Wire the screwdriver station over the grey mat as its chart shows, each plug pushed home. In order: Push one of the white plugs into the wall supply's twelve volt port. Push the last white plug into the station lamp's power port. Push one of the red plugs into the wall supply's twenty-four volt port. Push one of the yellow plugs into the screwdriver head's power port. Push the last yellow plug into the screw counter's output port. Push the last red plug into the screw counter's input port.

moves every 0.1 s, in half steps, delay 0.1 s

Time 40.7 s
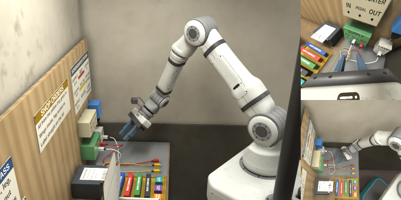C525 R469687558434568469448487584034e545569542

R526496493516450495500
R526496493518450495500
R523496494518452495500
R523498494516452495500
R523498494516450495500
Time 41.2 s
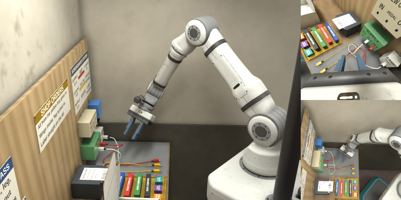C525 R476686557455577455416479549034e545570542

R521498494516450495500
R521498494516452495500
R522498495516452495500
R523498494515450492500
R521498494513450491500
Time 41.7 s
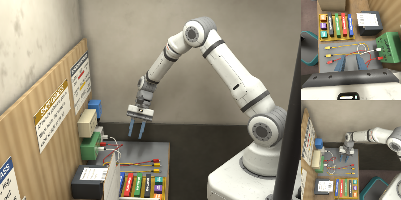C525 R482686555481586453402480502034e542570539

R521500494512450490500
R522500495510450489500
R522500495509450491500
R523500494507450490500
R523500494504450487500
